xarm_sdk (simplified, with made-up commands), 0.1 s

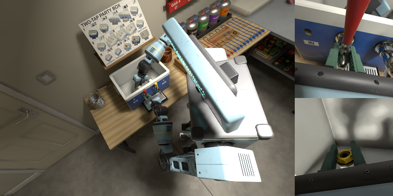R 471 -321 147, 41 28 -87, -70 -51 -50, 30. L 387 -218 163, 57 -74 -36, -80 -59 -4, 23. Base. Camera 207 273 1079, 17 -46 -87, -99 -5 -16
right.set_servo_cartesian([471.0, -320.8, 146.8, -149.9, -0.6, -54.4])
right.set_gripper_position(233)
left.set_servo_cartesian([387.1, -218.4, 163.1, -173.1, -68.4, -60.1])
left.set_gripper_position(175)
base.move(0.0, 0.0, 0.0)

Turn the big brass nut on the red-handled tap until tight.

right.set_servo_cartesian([469.5, -321.4, 145.5, -157.5, -0.6, -54.3])
right.set_gripper_position(0)
left.set_servo_cartesian([387.2, -218.4, 163.1, -173.2, -68.5, -60.1])
left.set_gripper_position(2)
base.move(0.1, -0.1, 0.0)
